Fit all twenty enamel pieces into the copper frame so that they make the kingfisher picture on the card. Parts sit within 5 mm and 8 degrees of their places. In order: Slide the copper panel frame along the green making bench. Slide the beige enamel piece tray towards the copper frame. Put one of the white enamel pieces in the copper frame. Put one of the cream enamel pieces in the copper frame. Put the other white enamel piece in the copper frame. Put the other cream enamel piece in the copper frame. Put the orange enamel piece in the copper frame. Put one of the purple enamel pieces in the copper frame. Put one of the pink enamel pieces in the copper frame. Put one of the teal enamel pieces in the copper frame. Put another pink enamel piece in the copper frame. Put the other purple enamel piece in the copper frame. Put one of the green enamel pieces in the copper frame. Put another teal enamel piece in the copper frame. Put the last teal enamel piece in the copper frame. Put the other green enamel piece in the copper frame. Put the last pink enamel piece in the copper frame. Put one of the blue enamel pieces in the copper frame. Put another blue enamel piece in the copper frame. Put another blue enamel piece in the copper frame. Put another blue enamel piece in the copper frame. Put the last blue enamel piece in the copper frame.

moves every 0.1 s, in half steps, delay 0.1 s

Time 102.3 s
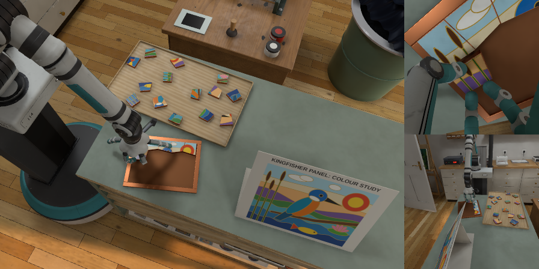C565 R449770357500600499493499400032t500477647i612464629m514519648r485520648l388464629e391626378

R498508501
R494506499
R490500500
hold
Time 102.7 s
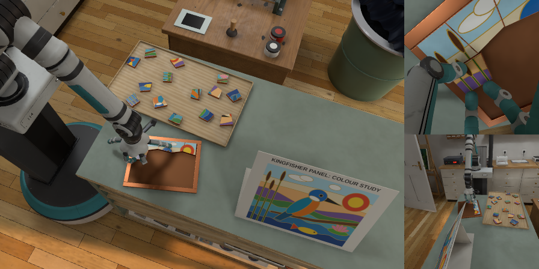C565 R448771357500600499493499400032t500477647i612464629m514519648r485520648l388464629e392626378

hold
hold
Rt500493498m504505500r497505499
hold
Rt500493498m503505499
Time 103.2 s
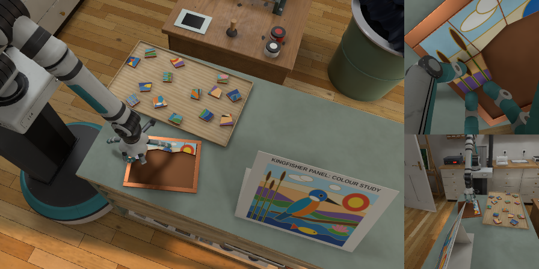C565 R448771357500600499493499400038t500473646i612464629m516521647r484522647l388464629e391626378

Rt500489500m502504500r496506500
Rt500493501m501501500r496506500
Rt500497502r496505500
Rt500501501
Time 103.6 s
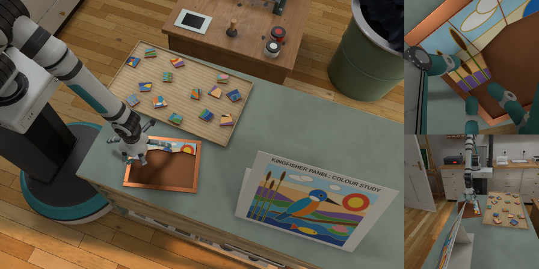C565 R448771357500600499493499400051t500464646i612464629m518524647r480528647l388464629e391626378

hold
hold
R496490499
R500478500m500500499
R511470505502504500500
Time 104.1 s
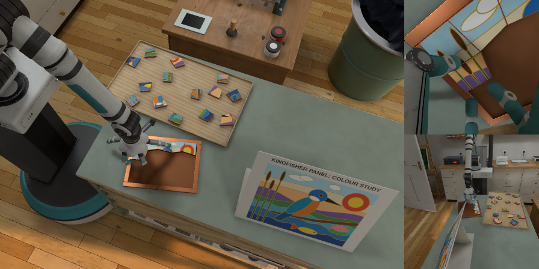C565 R448770357500600499493499400052t500465647i612464629m518524647r478530647l388464629e391625378

R527468515502508500500
R555472527500514500500
R577480541500520500500
R591490548500526500500
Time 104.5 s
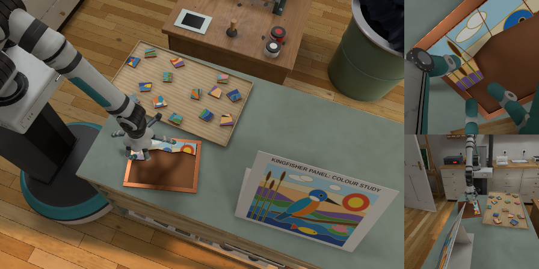C565 R457764362500600500485500401051t500465647i612464629m518524646r478530647l388464629e393626382

R597496549500528498500
R599498550500528498500
R601498550500528498500
R601500552500526498500
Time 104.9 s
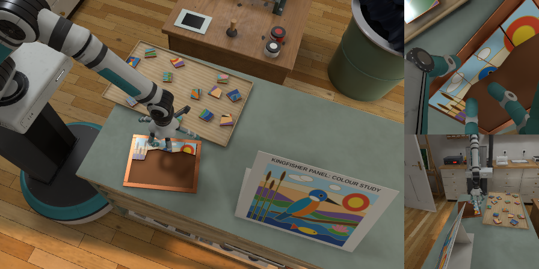C565 R479763373499600500464499407051t500465647i612464629m518524646r478530647l388464629e404635387

R597502551500526498500
R588504545500526498500
R577506539500522498500
R555508527500514498500
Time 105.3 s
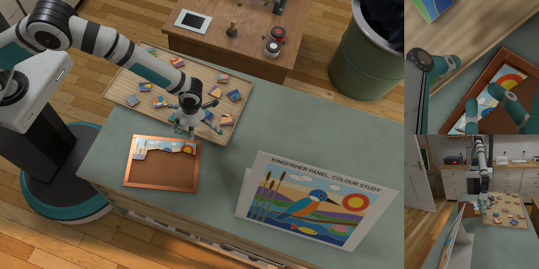C565 R500764384499600499447499416051t500465647i612464629m518524646r478530647l388464629e415648391

R533506516500508498500
R515502508500504498500
hold
hold
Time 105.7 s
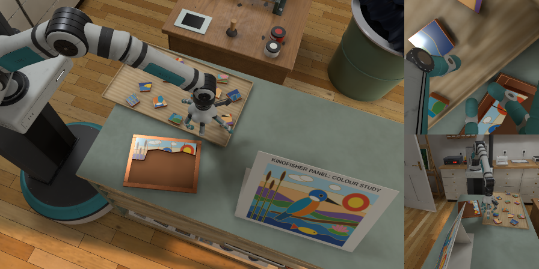C565 R507766387500600499442499419051t500465647i612464629m518524646r478530647l388464629e418653392

hold
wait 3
R496496499
hold
hold
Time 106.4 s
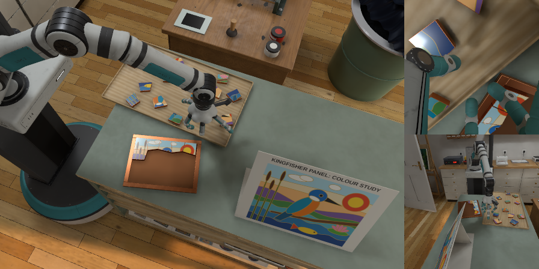C565 R507765387500600500442500419051t500465647i612464629m518524646r478530647l388464629e418652392

hold
B500503500
B500513500
B500527501
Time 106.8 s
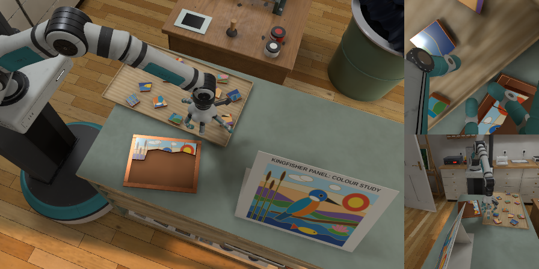C565 R508765389500600500442500419051t500465647i612464629m518524646r478530647l388464629e419653394

B500539501
B501548501
B501554501
B501555501
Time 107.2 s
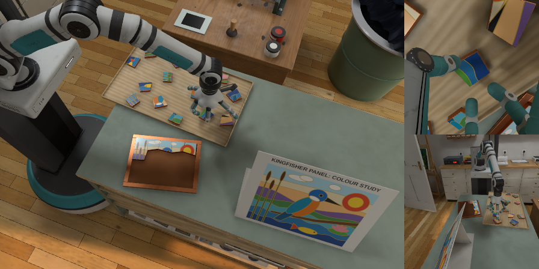C565 R514765406500600500442500419051t500465647i612464629m518524646r478530647l388464629e424653408

B500551501
B500544501
B500534501
B500521501
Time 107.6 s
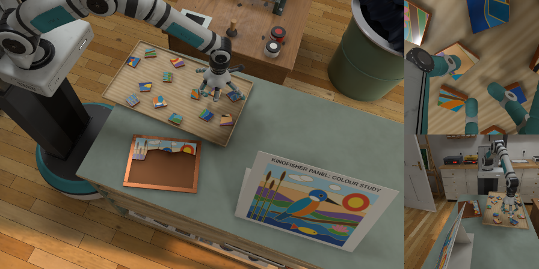C565 R523765428500600499442499418051t500465647i612464629m518524646r478530647l388464629e433652432

B500508501
hold
hold
hold
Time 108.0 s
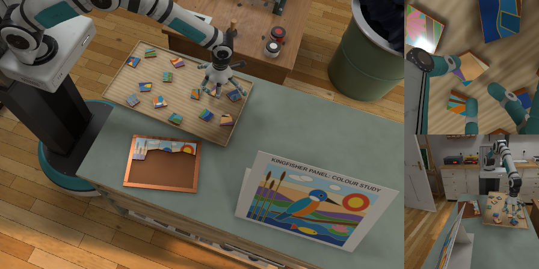C565 R523765429500600500442500418051t500465647i612464629m518524646r478530647l388464629e434652434

hold
hold
hold
hold
R497516497
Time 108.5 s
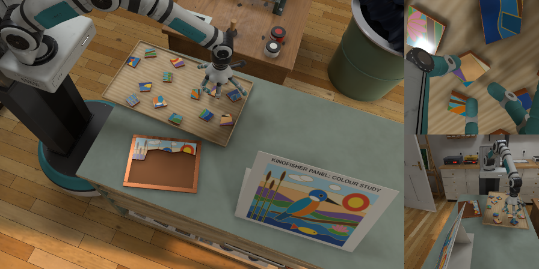C565 R523766430500600500442500418051t500465647i612464629m518524646r478530647l388464629e434653434

R497532497500502500500
R497530497
R496516499
R496506499
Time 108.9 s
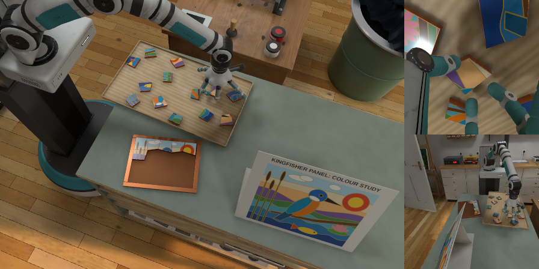C565 R523771430500600500442499419051t500465647i612464629m518524646r478530647l388464629e436655434

R498500500
hold
hold
Rt500510501m497496501r504494500
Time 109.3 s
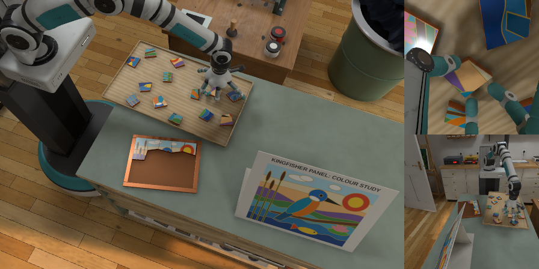C565 R523772430500600500442499419051t500465647i612464629m518524646r478530647l388464629e436656434

Rt500509502
Rt500510501m497496501r504494500
Rt500511499m496494499r505493499
Rt500514497m495494499r505492498
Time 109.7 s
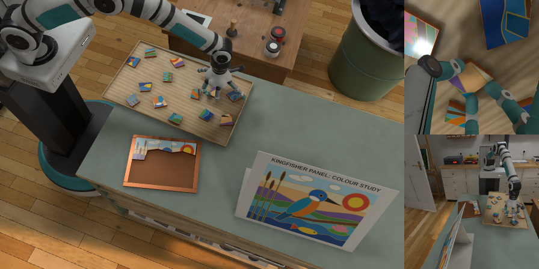C565 R523771430500600500442500419038t500476648i612464629m515521648r482526648l388464629e436656434

Rt500515495m495493499r505491497
Rt500518492m495492497r505488495
Rt500519489m495489495r503487495
Rt500518489m496488495r502486495
hold
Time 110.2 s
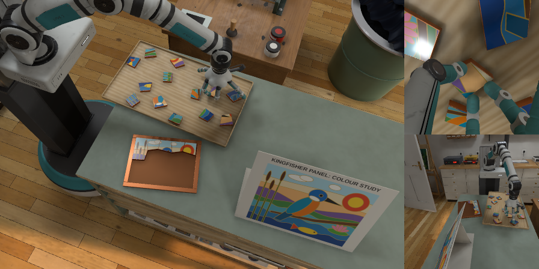C565 R523771430500600499442500419037t500477648i612464629m514522649r483526648l388464629e436656434

hold
hold
R496486499
R495470497500498500500
R487464487500490500500
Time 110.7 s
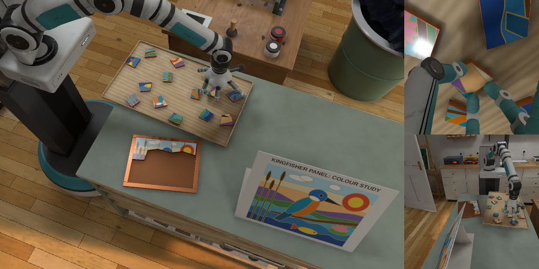C565 R523770430500600499442499419037t500477648i612464629m514522649r483526648l388464629e435654434

R474470471500478500500
R457478449500460500500
R441486429502446500500
R431492416502434500500
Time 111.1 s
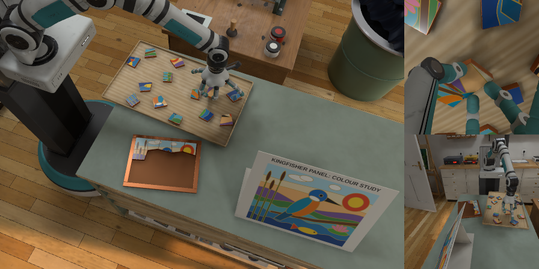C565 R516764421500600499462499407037t500477648i612464629m514522649r483527648l388464629e429645429

R424496410500428500500
R423498408500426502500
R423496408500426502500
R423496408500424500500
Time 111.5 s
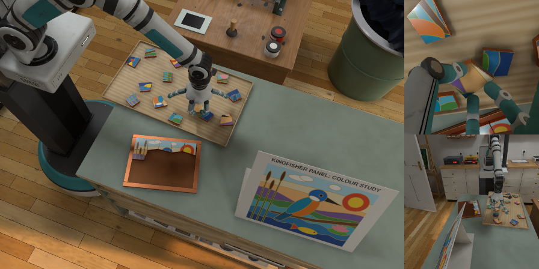C565 R502764404500600500509500400037t500477648i612464629m514522649r483527648l388464629e423639422

R423498408500424500500
R423498408500426502500
R423498408498426501500
R423498408498424500500
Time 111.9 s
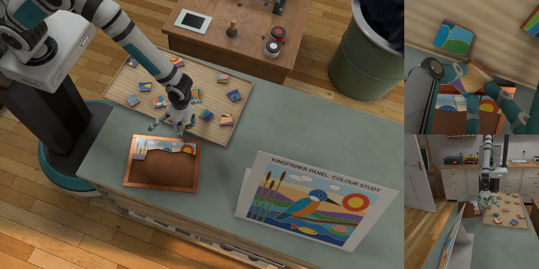C565 R483764382500600500567500426037t500477648i612464629m514522649r483527648l388464629e412632411

R424500410500426500500
R429504418500434502500
R440508431500442502500
R457508449498456501500
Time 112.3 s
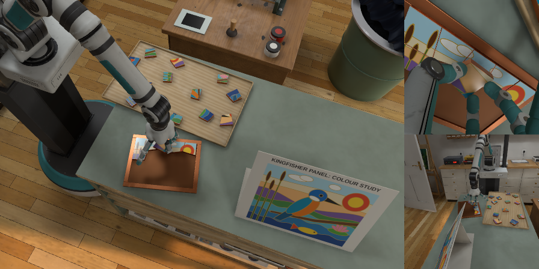C565 R467765363500600500595500470037t500477648i612464629m514522649r483527648l388464629e406631403

R473508467498472500500
R487504487
hold
R498498500500500502500
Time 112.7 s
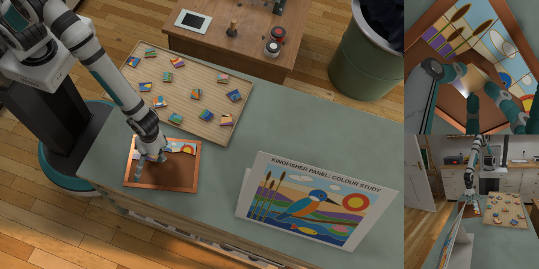C565 R462766357500600500599500487037t500477648i612464629m514522649r483527648l388464629e405632401

hold
hold
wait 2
R500498502
hold
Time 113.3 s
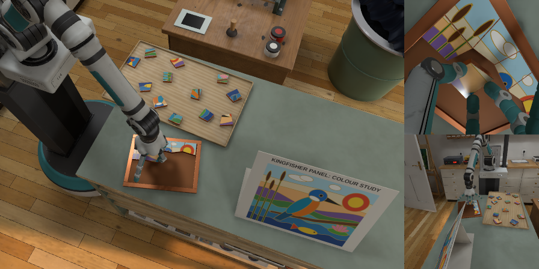C565 R462766357499600500599501487037t500477648i612464629m514522649r483527648l388464629e405632401

hold
hold
R495504503500498498500
R493508504500496498500
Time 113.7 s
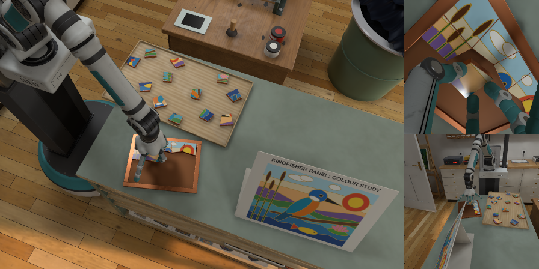C565 R462766357500600500599500488037t500477648i612464629m514522649r483527648l388464629e405632401

R495510503
R497510503
R494508507
R491506510
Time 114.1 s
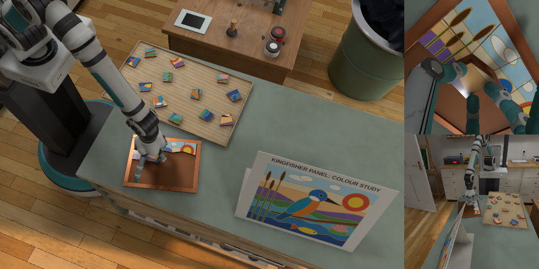C565 R462769358500600500599500489037t500477648i612464629m514522649r483527648l388464629e406632400

R492506508
R495508503
R498506501
hold
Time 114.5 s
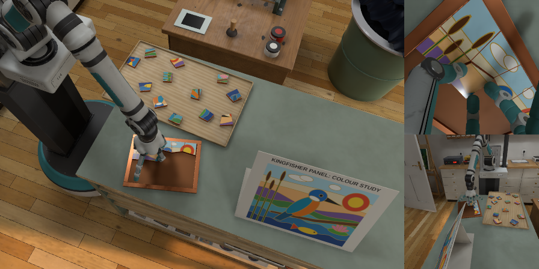C565 R461771359500600500599500489037t500478647i612464629m514522649r483527649l388464629e406633400

hold
Rt500491499m504506500r496501499
Rt500493498m503505500r493502499
Rt500493498m503505499r491501499
Rt500490499m504505500r495501498
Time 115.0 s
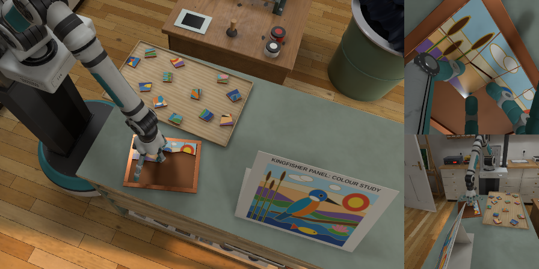C565 R461771359500600500599500489047t500471645i612464629m516526649r477528648l388464629e406633400

Rt500488501m503502499r502499499
Rt500491502m503501499r505499500
Rt500496501
Rm501500499
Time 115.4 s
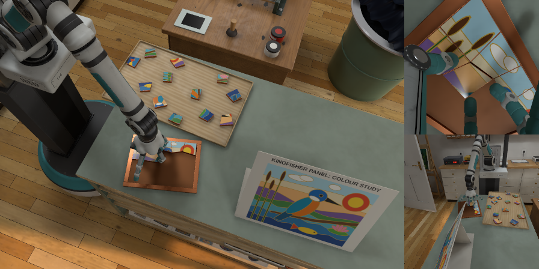C565 R461771359500600500599500489055t500461647i612464629m519528648r480527647l388464629e406633400

Rt500501500m501500499
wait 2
R498488500
R499478504500502500500
R498470516500510500500
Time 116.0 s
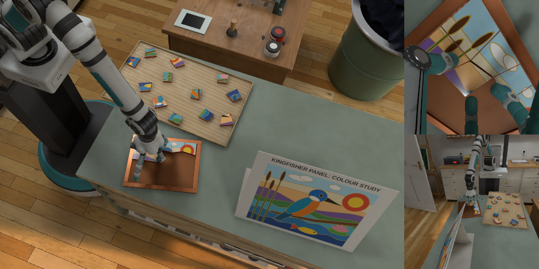C565 R461769359500600500599500489055t500461647i612464629m520528647r480527647l388464629e406632401

R500468537500520500500
R503472566500536500500
R505482594500552500500
R505490610500564500500
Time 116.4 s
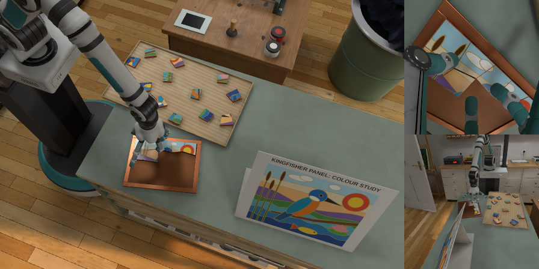C565 R462763373500600499593500462055t500461647i612464629m520528647r480527647l388464629e403626410

R505496618500568500500
R504500622502570500500
R505504620502570499500
R506508608502564499500
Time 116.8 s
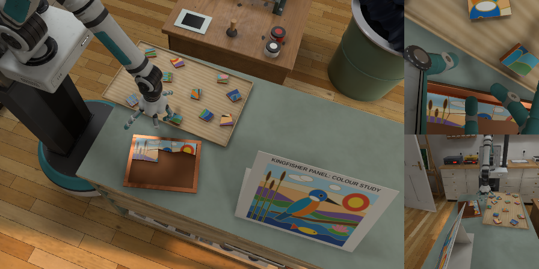C565 R463763396500600499566500425055t500461647i612464629m520528647r480527647l388464629e402623419

R503510593502554500500
R503512568502538500500
R501512541502524499500
R500508518502512499500
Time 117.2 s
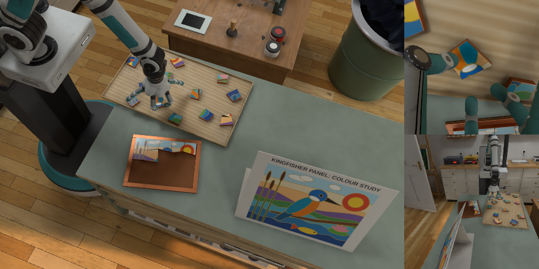C565 R465766415500600499534500406054t500461647i612464629m520528647r480527647l388464629e404622428

hold
R498498500500500500500
hold
hold
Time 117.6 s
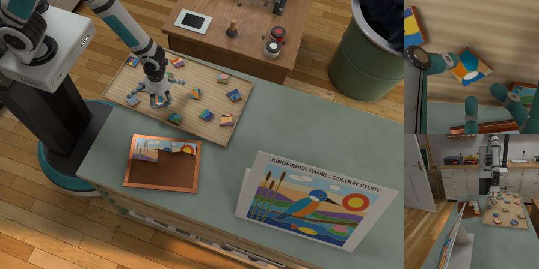C565 R465767416500600500532500405054t500461647i612464629m520528647r480527647l388464629e405622428

hold
hold
R499498498
hold
R497498497
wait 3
R498512500500502500500
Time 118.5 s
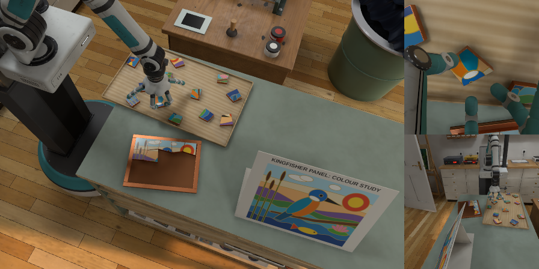C565 R465767416500600500532500405054t500461647i612464629m520528647r480527647l388464629e405622428

R499526498500504500500
R499524498
R498514500
R498506500
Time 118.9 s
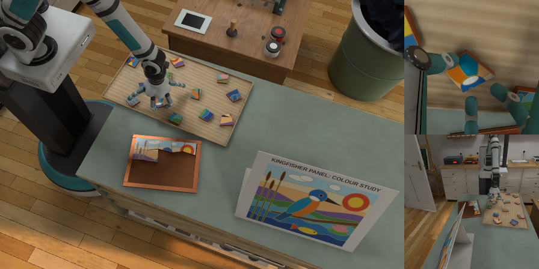C565 R465771416499600500531500405054t500461647i612464629m520528647r480527647l388464629e408625427

hold
hold
hold
Rt500510501m497495501r504495501
hold
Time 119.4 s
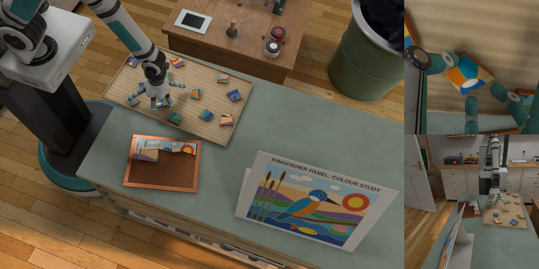C565 R465772416500600500531500405052t500463647i612464629m520527647r481526647l388464629e408625427

Rt500509502m496494500r504495500
Rt500510500m495493499r505493498
Rt500513499m495492498r505492498
Rt500517495m495491497r505491497
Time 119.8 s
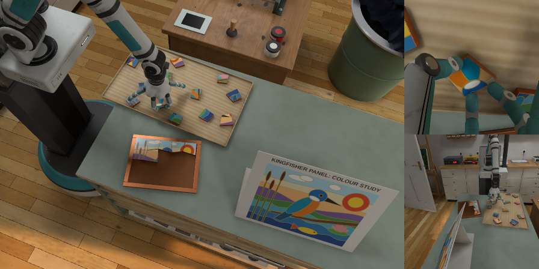C565 R465771416500600500531500405042t500471649i612464629m517524648r484523648l388464629e408625427

Rt500519491m494489495r505490496
Rt500518491m496488495r505488495
Rt500516491m497487495
hold
hold
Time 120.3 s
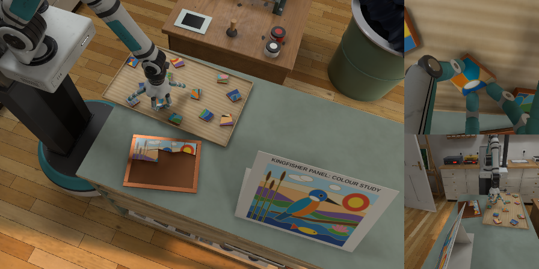C565 R465771416500600500531500405040t500472648i612464629m515524648r485522649l388464629e408625427

hold
R496486499
R497470497
R498466489500488498500
R499472477500472498500
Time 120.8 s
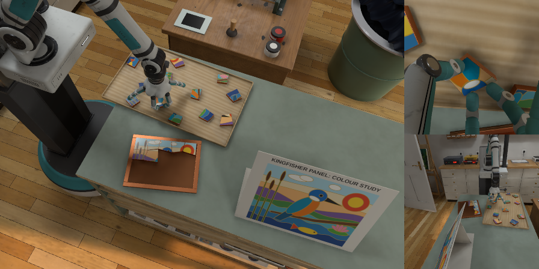C565 R465768415500600499532500405040t500472648i612464629m515525648r485523649l388464629e405623428

R503480460500450500500
R507486442500430502500
R507494434500420502500
R508498432500416500500
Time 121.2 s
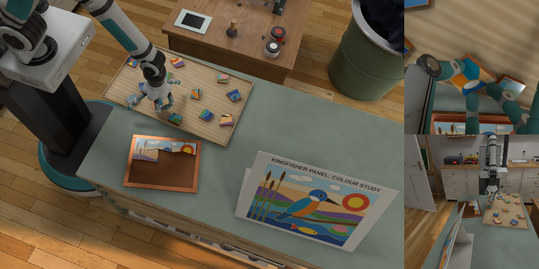C565 R466764405500600500569500427040t500472648i612464629m515525648r485523649l388464629e404623423

R505498433500414500500
R507498434500414500500
R508498432500412500500
R508498430500410500500
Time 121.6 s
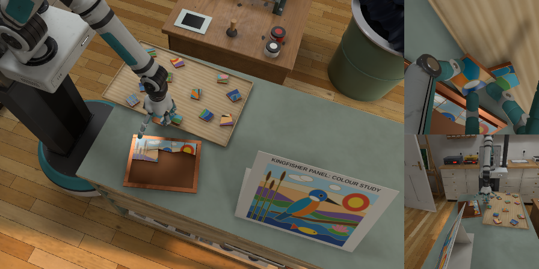C565 R468764391500600500599500484040t500472648i612464629m515525648r485523649l388464629e406626416

R509498428498410500500
R507498428498410500500
R506498430500410500500
R508500430500410500500
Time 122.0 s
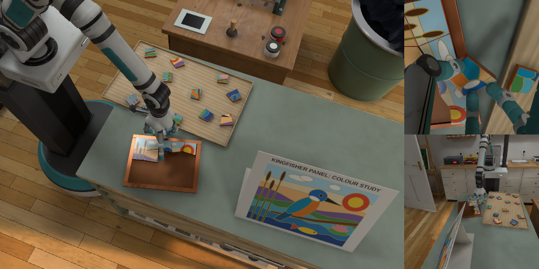C565 R470764377500600500590500543040t500472648i612464629m515525648r485523649l388464629e407629411

R508502432499414498500
R506504438498420500500
R506506448498432500500
R504510464500454500500
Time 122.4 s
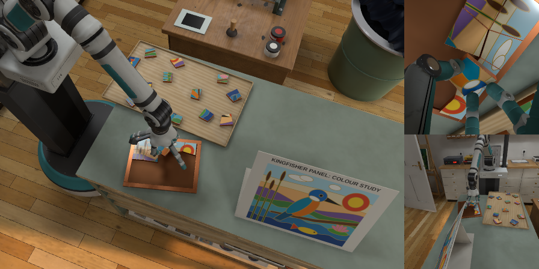C565 R472765360500600500539500592040t500472648i612464629m515525648r485523649l388464629e410635402

R501508480500474500500
R498502491498488500500
hold
hold
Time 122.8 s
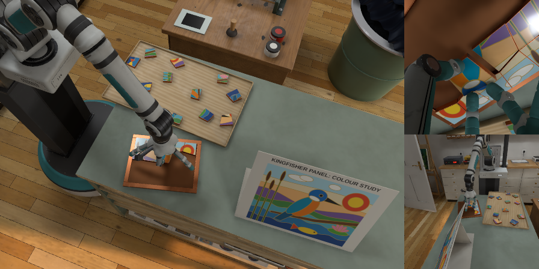C565 R473767356500600500522500598040t500472648i612464629m515525648r485523649l388464629e410636400

hold
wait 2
R500498502
hold
hold
